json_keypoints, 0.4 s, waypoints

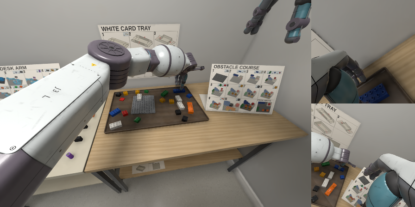R 601 -297 467, 0 0 -100, 100 0 0, 119, tips 21 -14 152, 30 130 154, 6 130 155. L 973 -170 65, 0 0 -100, -99 -14 0, 52, tips 21 -22 153, 30 -94 155, 6 -94 154. Base. Head 2 41. Camera 245 1 505, 75 2 -66, 3 -100 0
{"right": {"points": [601.0, -297.4, 587.3, 531.4, -297.5, 467.4, 670.4, -297.4, 467.3], "thumb": [21.3, -13.6, 151.9], "index": [30.0, 129.6, 153.6], "middle": [5.7, 130.3, 154.5]}, "left": {"points": [973.9, -170.4, 184.7, 937.8, -175.4, 64.8, 1009.1, -165.3, 64.6], "thumb": [21.2, -21.6, 153.2], "index": [30.2, -93.8, 154.5], "middle": [5.6, -94.1, 154.3]}, "base": [0.0, 0.0, 0.000], "head": [0.032, 0.720]}

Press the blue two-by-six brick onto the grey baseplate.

{"right": {"points": [600.6, -296.3, 587.5, 531.1, -296.4, 467.5, 670.1, -296.3, 467.5], "thumb": [21.2, -13.5, 151.9]}, "left": {"points": [973.6, -171.1, 176.9, 938.0, -176.1, 56.8, 1009.5, -165.6, 56.9], "thumb": [21.3, -21.2, 153.2], "index": [30.2, -93.5, 154.5], "middle": [5.6, -93.9, 154.2]}, "base": [0.0, 0.2, 0.000]}
